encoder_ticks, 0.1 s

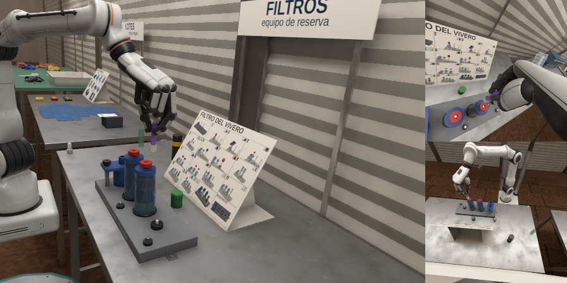R joints 54 -8 91 -11 72 -34, 401 -389 286, -1 2 -100, 74 -67 -2, 3, tips 21 53 177, 34 77 179, 9 78 178, -14 61 79, -31 59 73. Torso joints 378. Base. Camera 83 -1154 507, 53 79 -29, 84 -53 9
2667,1957,3089,1919,2869,1660,3,21,53,177,34,77,179,9,78,178,-14,61,79,-31,59,73,378,0,0,2048

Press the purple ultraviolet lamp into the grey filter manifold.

2733,2010,3081,2007,2836,1534,0,24,67,173,32,69,176,8,72,176,-14,61,79,-30,59,73,378,0,0,2048
